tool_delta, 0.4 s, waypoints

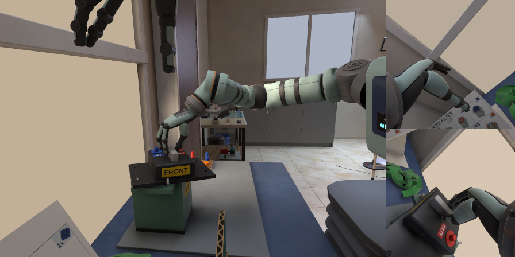R -65 185 588, -20 98 4, -92 -18 -36, 11, tips 13 27 104, 20 51 106, 5 51 106. L -72 -31 275, -33 94 5, 93 34 -14, 81, tips 13 10 103, 18 -89 104, 3 -90 105. Base. Camera 413, -1 22 98, 100 4 0

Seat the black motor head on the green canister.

R498501493500500499489t503527488i498484493m499486494 L500500500500500500500 B500500500
